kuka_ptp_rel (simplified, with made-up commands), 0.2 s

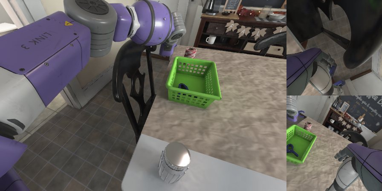R joints 144 41 -57 120 -102 112 -109, 521 -117 211, 0 0 -100, 100 0 0, 96, tips 15 -12 123, 21 106 124, 4 106 125, -13 107 122. L joints 145 22 -118 50 69 -53 -114, 863 290 64, 90 42 -12, 12 2 99, 48, tips 14 -18 124, 25 -85 125, 7 -78 125, -10 -43 56. Torso joints 111. Camera 250 43 313, 61 38 -70, 52 -85 0

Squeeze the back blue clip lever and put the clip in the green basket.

L: PTP_REL {A1 2.58, A2 0.50, A3 3.39, A4 2.05, A5 5.34, A6 -5.67, A7 -0.42}
L: GRIP(33.3)
